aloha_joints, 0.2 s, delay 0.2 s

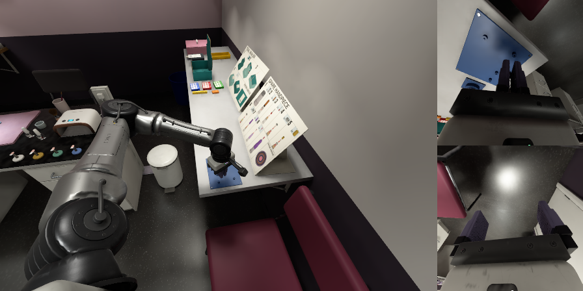R joints 23 62 -32 103 64 -90 26, 443 -439 21, 0 0 -100, 0 -100 0, 94. L joints 45 83 -62 118 77 -77 -42, 380 444 75, 0 0 -100, -98 -22 0, 7. Torso joints 312. Base. Head 65 46. Camera 194 73 663, 30 63 -72, 91 -43 0
[0.783, 1.440, -1.088, 2.052, 1.347, -1.351, -0.740, 0.07, 0.403, 1.083, -0.556, 1.802, 1.113, -1.577, 0.459, 1.00, 0.312, 0.000, 0.000, 0.000, 1.132, 0.803]

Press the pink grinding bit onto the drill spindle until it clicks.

[0.882, 1.477, -0.989, 1.811, 1.496, -1.487, -1.269, 0.00, 0.404, 1.083, -0.556, 1.802, 1.113, -1.577, 0.458, 1.00, 0.312, 0.000, 0.000, 0.000, 1.131, 0.803]
